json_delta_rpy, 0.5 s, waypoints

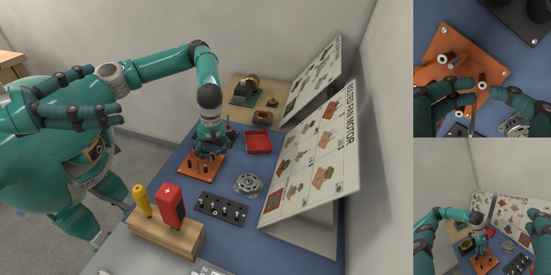R 386 -55 1213, 53 84 -9, 83 -54 -16, 126, tips 0 -75 146, 12 74 147, -12 74 147. L 477 199 839, -1 0 -100, 85 53 -1, 16, tips 0 18 129, 12 -17 130, -12 -15 130. Base. Camera 697 -286 1387, -33 68 -66, 92 39 -6

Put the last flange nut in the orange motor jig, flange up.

{"left": {"position": {"x": 11.7, "y": -24.2, "z": 48.2}, "rotation": {"roll": 0.2, "pitch": -0.2, "yaw": 7.8}, "grip": 0.12, "thumb": {"thumb_x": 0.0, "thumb_y": -1.2, "thumb_z": 0.1}, "index": {"index_x": 0.0, "index_y": 1.5, "index_z": 0.5}, "middle": {"middle_x": 0.0, "middle_y": -0.5, "middle_z": 0.2}}, "base": {"forward": 0.0, "left": 0.2, "turn_left": 0.0}}
